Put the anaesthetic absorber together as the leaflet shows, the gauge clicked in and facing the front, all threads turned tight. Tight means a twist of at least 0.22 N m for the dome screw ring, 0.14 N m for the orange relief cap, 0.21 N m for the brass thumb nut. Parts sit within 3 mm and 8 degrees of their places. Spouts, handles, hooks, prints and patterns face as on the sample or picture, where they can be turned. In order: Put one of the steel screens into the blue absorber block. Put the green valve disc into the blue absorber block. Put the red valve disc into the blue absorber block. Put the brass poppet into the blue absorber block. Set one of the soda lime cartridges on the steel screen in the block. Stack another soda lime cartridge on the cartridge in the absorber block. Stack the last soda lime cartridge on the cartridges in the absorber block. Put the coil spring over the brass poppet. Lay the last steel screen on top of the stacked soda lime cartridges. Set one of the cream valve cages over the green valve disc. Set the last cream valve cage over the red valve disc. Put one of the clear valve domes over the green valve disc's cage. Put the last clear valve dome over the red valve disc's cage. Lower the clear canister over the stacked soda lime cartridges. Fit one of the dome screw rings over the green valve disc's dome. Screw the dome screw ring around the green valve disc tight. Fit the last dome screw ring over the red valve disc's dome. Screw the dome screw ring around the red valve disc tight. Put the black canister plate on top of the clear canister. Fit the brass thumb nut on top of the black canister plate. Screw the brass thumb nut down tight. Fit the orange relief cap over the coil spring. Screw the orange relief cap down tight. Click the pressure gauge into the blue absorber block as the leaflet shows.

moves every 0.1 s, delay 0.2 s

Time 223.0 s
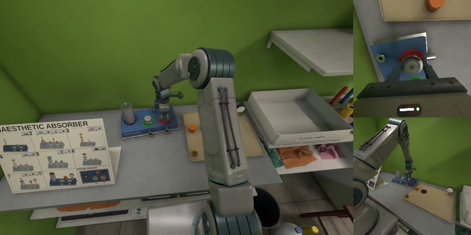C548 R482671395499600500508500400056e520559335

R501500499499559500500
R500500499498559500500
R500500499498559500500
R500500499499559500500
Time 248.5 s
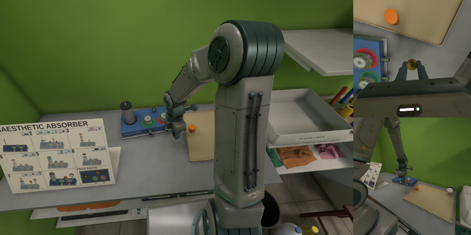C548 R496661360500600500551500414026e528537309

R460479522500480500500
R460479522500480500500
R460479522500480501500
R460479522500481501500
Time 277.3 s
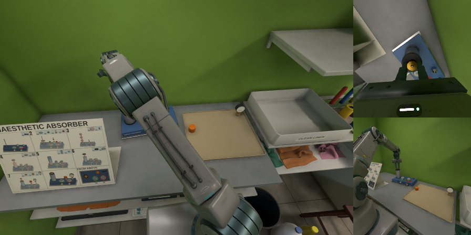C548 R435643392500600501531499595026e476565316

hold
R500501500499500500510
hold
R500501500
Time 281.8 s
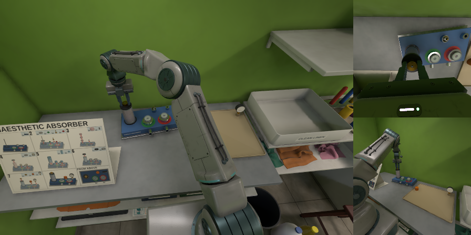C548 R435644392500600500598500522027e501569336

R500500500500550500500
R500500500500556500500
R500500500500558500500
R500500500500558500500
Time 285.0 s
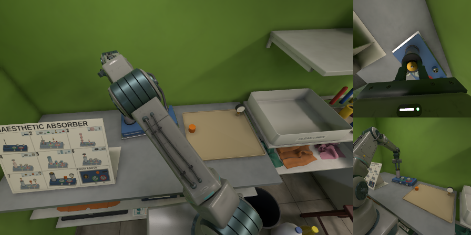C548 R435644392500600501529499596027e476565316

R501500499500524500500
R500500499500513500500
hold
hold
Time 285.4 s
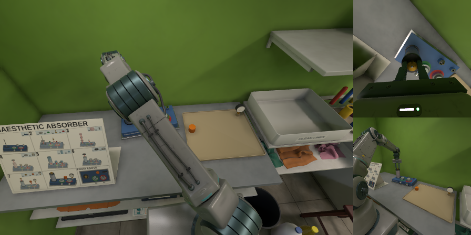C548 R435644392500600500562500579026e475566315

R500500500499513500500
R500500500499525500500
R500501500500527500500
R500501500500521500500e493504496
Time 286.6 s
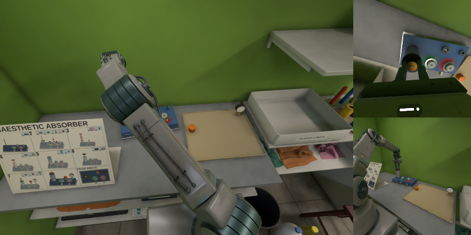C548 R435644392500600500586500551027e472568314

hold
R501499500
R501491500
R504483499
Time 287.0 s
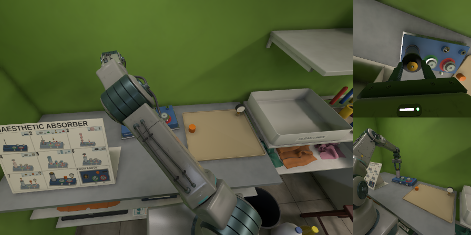C548 R435644392500600500587500550049e472568314

R515480498500496500500
R526485497500491500500
R532492497500486500500
R532499497500483500500
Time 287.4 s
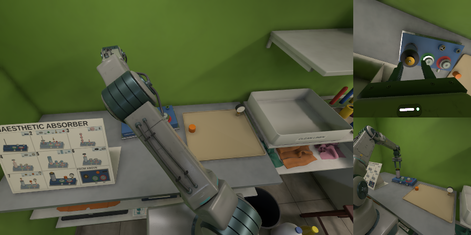C548 R439638391501600500585499553049e474565313

R531503496500481500500
R530505496500480500500
R531506497500480500500
R531507497500481500500
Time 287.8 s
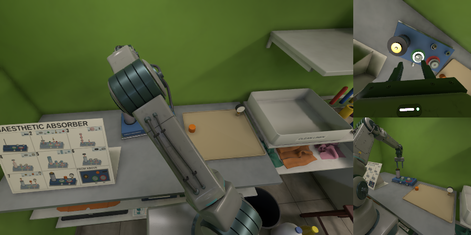C548 R451637390500600500569500572049e480557310

R531508497500481500500
R530508497500481500500
R530509497500481500500
R530509497500481500500
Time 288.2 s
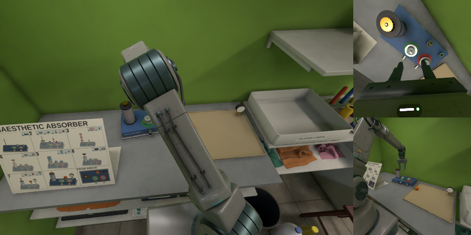C548 R464640389500600500547500588049e487551310

R530510497500481500500
R530510497500481500500
R529511497500481500500
R529511497500480500500
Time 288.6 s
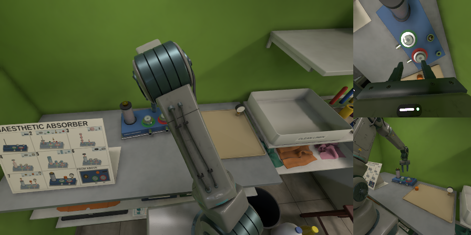C548 R476645388500600500521500598049e493548311

R529512497500480500500
R529512497501481500500
R529513497501481500500
R528514497500481500500
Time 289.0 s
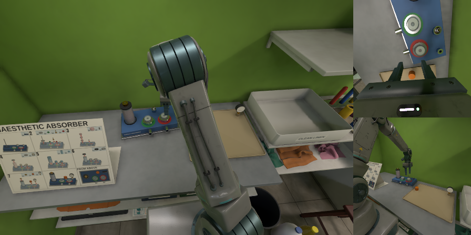C548 R488649387500600500493500600049e500545312

R528514497500481500500
R528515497500481500500
R528515497500481500500
R527516497500481500500
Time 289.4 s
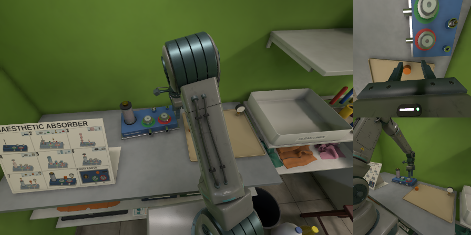C548 R500655386500600500467500594049e506544314

R526516497500480500500
R526517498501480499500
R526521497500481499500
R525524497500484500500
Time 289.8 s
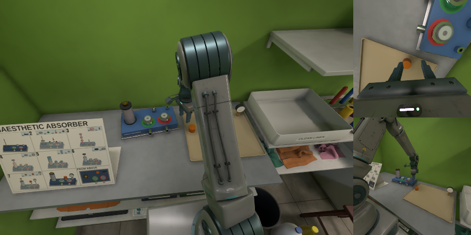C548 R511661385500600500442500582049e513545318

R519524498500489500500
R512521499
R505513500
R502505500
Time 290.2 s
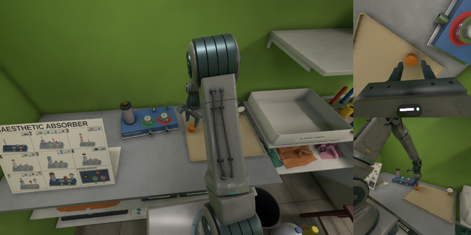C548 R519671384500600500427500568049e518547323

hold
hold
R499508501
R500516501
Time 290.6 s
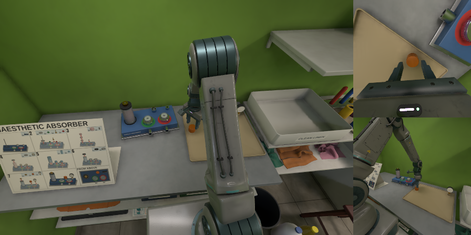C548 R520673384500600500427500569049e519549325

R500521501
R500519501
R500512500
R500504500
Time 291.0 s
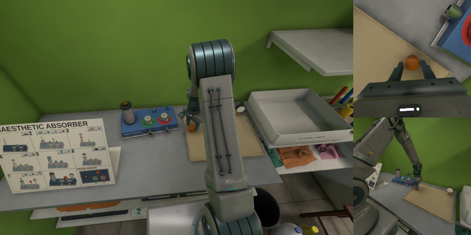C548 R520680385500600500427500569049e518552328

hold
hold
R500500500500500500460
R500500500500500500460
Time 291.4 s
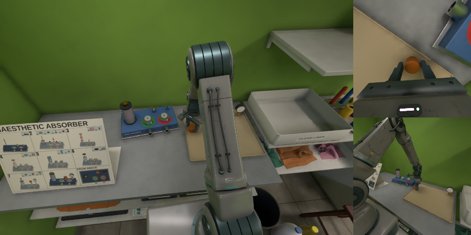C548 R520682385500600500427500569049e518554330

R500500500500500500460
R500500500500500500490
R500499500500500500490
R499490500500500500490
R497481501500498500500
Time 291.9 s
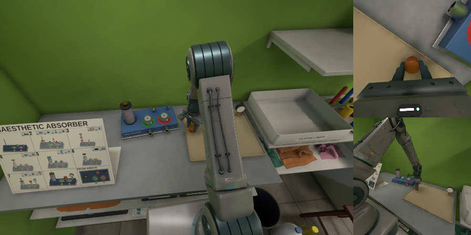C548 R520682385500600500427500569037e518554330

R494477503500492500500
R490478505500486500500
R488483506500482500500
R488486506500480500500
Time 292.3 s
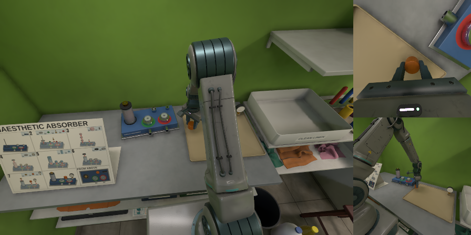C548 R519675386500600500423500563037e518551327

R489489505500480500500
R489489506500480500500
R488490506500480500500
R487490507500480500500
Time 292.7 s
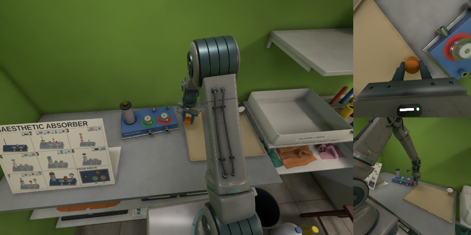C548 R514669388500600500408500540037e519549324

R487491506500480500500
R487491506500480500500
R487492506500480500500
R487492507500481500500
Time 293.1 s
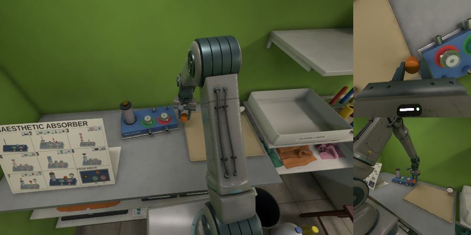C548 R508665390500600500401500512037e519548324

R486493507500480500500
R486493507500480501500
R486493506500480501500
R487493507500481500500
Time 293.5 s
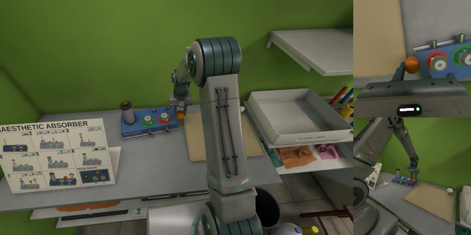C548 R503662393500600500401500483037e520549325

R486493507500480500500
R485494507500480500500
R486494507501480500500
R486494507501480500500
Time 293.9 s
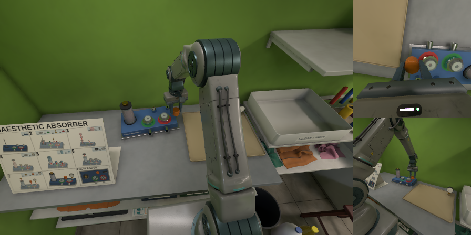C548 R497659396500600500410500457037e520550326

R486494507500480500500
R486495507500481500500
R486495507500481500500
R486495507500480500500
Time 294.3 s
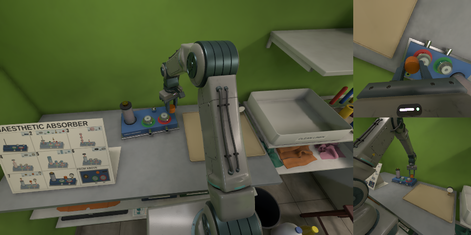C548 R491657398500600500426500433037e519552328

R485496507500480500500
R485497508500480500500
R485496508501480500500
R486497507500480500500
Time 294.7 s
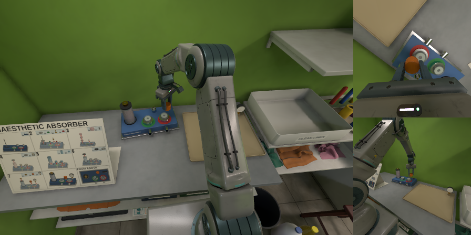C548 R485655401500600500447500415037e519555330

R485497507500480500500
R485498508500481501500
R485498507500481501500
R486498507501480500500
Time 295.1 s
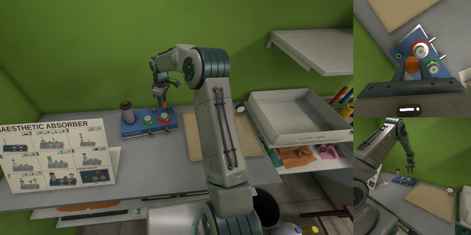C548 R479654404500600500474500404037e517558333

R485500507501480500500
R484501508500480500500
R484503508500480500500
R484507508500481500500
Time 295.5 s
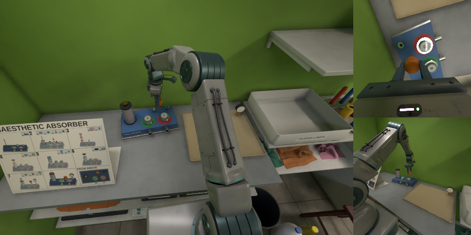C548 R473653407500600500501500400037e516562336

R486512506500487500500
R490516506501493500500
R495512503
R498505501
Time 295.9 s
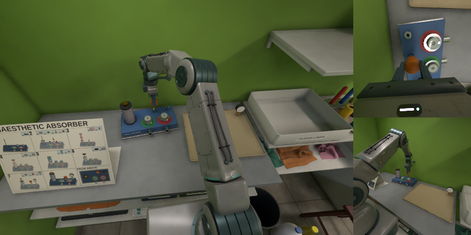C548 R467657410500600499524499403037e513568340

R500500500500500500500
hold
hold
R500501499
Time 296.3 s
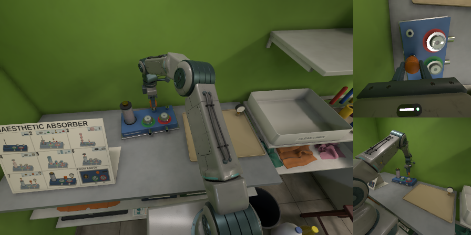C548 R466659411500600500525500403037e511571341

R500502499499500500500
R500504499
R499504499
R500505499
R500505500
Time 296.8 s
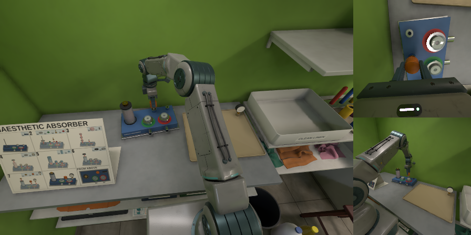C548 R466660410500600499525499403037e511571342

R500506500
R500506500
R500506500
R500506500
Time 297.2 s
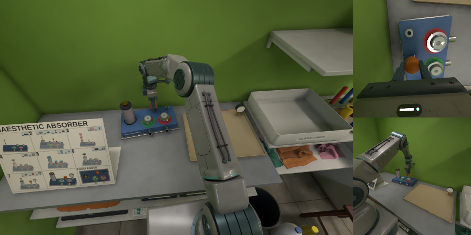C548 R465662410500600499525499403037e511572342

R500506500
R500505500
R500504500
R500503500
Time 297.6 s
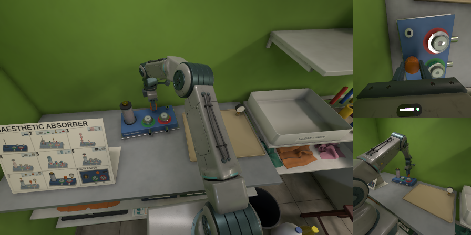C548 R465665410500600499525499403037e511573342

R500504500
R500500500
hold
hold
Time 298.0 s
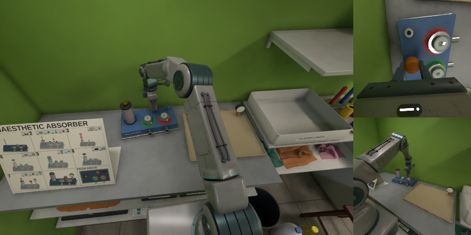C548 R465666410500600500525500403037e511574343

hold
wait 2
R501499500
R501498500
hold
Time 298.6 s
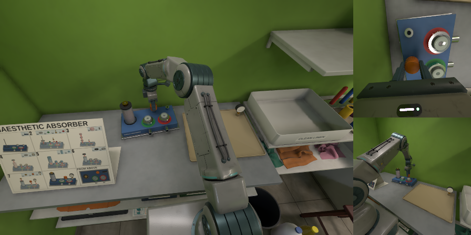C548 R465666410500600499525499403037e511573343

hold
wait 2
R500501500
R500502500
R500502500
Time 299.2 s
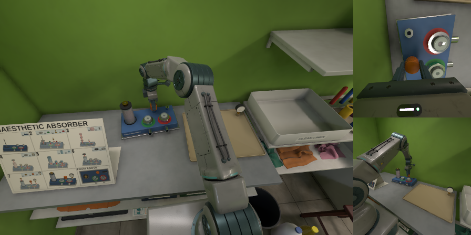C548 R466665410500600499525499403037e511573343

R500502500
R500503500
R500503500
R500502500
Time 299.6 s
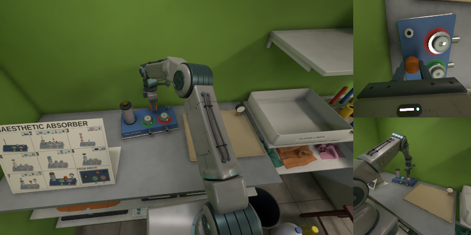C548 R465666410500600499525499403037e511574343

R500501500
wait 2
R500502500
R500503500500503500500
R500503500500515500500
R500503500499530500500
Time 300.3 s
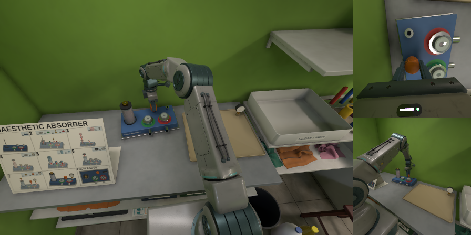C548 R465667410500600499525499403037e511574343

R500503500499544500500
R500503500499552500500
R500503500499556500500
R500503500499557500500
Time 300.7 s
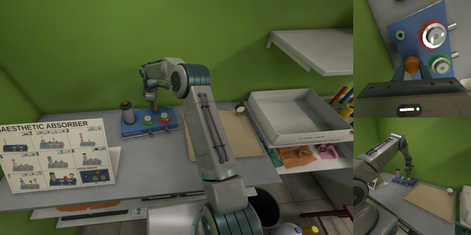C548 R465667411500600500489500401037e508573342

R500503500499557500500
R500503500499557500500
R500503500499557500500
R500504500499557500500
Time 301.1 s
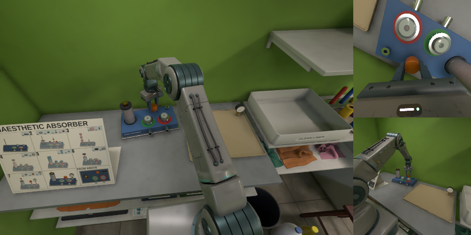C548 R465667411500600500422500437037e503572339

R500504500499556500500
R500504500499556500500
R500504500499557500500
R500504500499557501500
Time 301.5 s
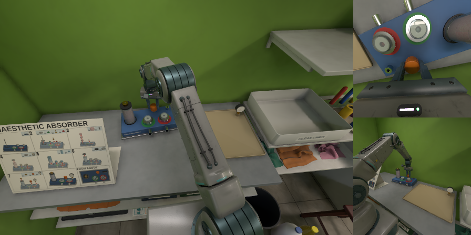C548 R465667411500600500401500511037e498572337

R500504500499557501500
R500504499499557500500
R500504499499557500500
R500504499499556500500
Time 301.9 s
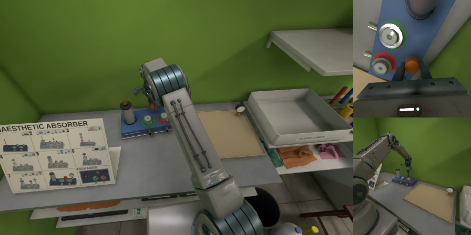C548 R466667411500600500438500578037e493572334

R500504499499550500500
R500504499499541500500
R500504499499525500500
hold
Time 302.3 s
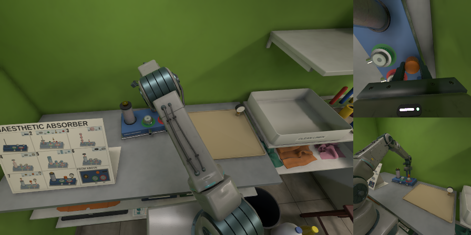C548 R466667411500600501508499600037e487573332

R500504499499503501500
hold
hold
R500500500500500500500
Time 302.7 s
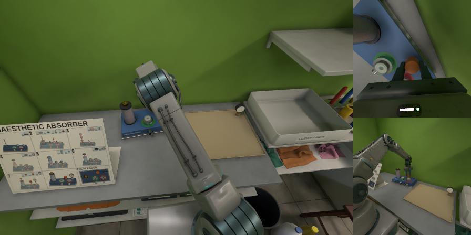C548 R466667411500600501530499595037e486574331

hold
hold
hold
R500500500500500500510
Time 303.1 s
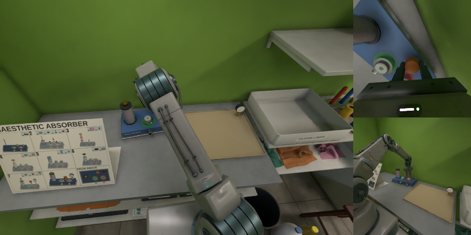C548 R466667410500600501530499595037e486573331

R500500500500500500508
hold
hold
hold
hold
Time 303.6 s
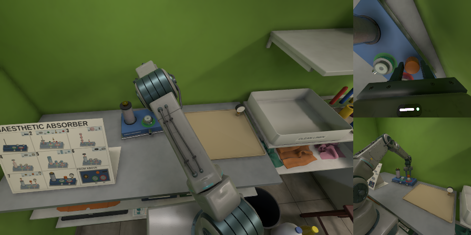C548 R466667410500600501530499595045e486574331

R501500500499499500500
R501500500499488500500
R501500501500473500500
R500499500501458501500
R500499500501449500500
R500499500500445500500
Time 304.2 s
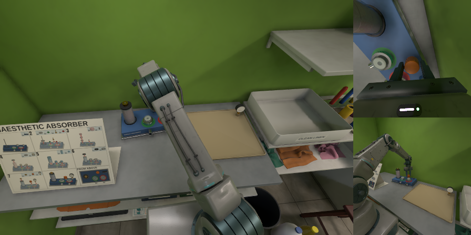C548 R466667410500600500506500600045e487574332

R500500500500444500500
R500500500500444500500
R501500500501445500500
R500500500501445500500
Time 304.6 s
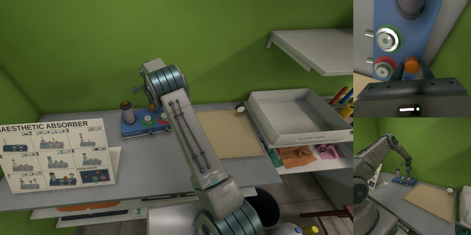C548 R466667410500600500435500576045e492572334

R500500500500444500500
R500500500500444500500
R501500500500444500500
R501499500500444500500
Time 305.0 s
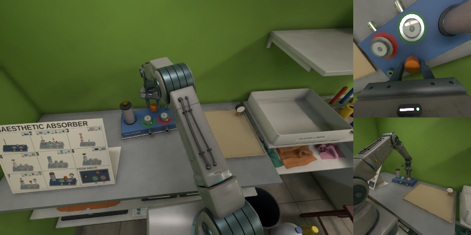C548 R466667411500600500400500507045e498571336

R500499500500444500500
R500500500500445500500
R500500500501445500500
R500500500501444500500
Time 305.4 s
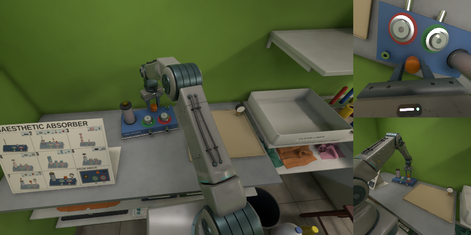C548 R466667411500600500425500434045e503572339

R500500499500444500500
R501501500500444500500
R501500500500445500500
R500500500500450500500
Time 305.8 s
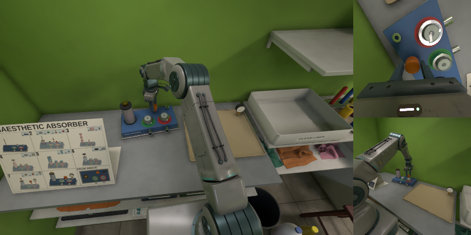C548 R466667410500600500493500400045e508573341

R500499500500457500500
R500500500500472500500
hold
hold
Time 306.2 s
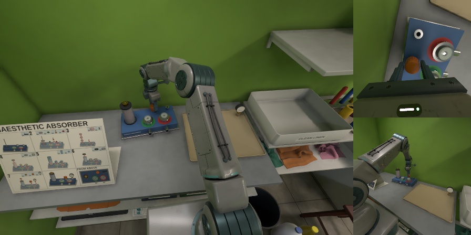C548 R466667411500600500557500418045e512574344

R500500500500500500500
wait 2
R500500500500500500460
R500500500500500500460
R500500499500500500490
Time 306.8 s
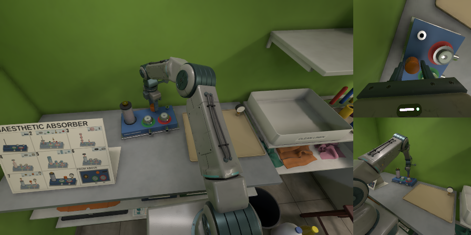C548 R466667411500600500561500420045e513575344

R500500499500500500490
R500500499500501500490
R500500499500513500500
R500500500500529500500
R500500500500543500500
